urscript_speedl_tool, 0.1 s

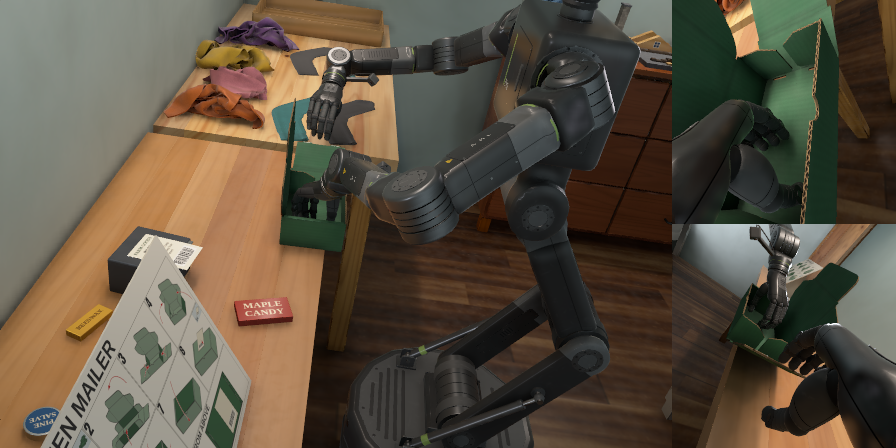R 67 681 1509, -7 91 -42, -16 -42 -89, 54, tips 15 13 124, 21 81 125, 4 82 125, -13 82 121, -27 84 109. L 64 763 1206, 0 100 -1, 51 -1 -86, 54, tips 15 -12 124, 21 -81 125, 4 -81 125, -13 -82 121, -27 -84 109. Base. Camera 1580, 7 53 84, 99 -13 0

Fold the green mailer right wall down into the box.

speedl(in_tool([-0.011, 0.006, 0.061, -0.16, 0.05, -0.05]), a=5) # right
rq_move(112) # right
set_thumb([0.000, 0.000, 0.000]) # right
set_index([0.000, 0.000, 0.000]) # right
set_middle([0.000, 0.000, 0.000]) # right
set_ring([0.000, 0.000, 0.000]) # right
set_little([0.000, 0.000, 0.000]) # right
speedl(in_tool([0.000, 0.000, 0.000, 0.00, 0.00, 0.00]), a=5) # left
rq_move(108) # left
set_thumb([0.000, 0.000, 0.000]) # left
set_index([0.000, 0.000, 0.000]) # left
set_middle([0.000, 0.000, 0.000]) # left
set_ring([0.000, 0.000, 0.000]) # left
set_little([0.000, 0.000, 0.000]) # left
set_base([0.000, 0.000, 0.00])
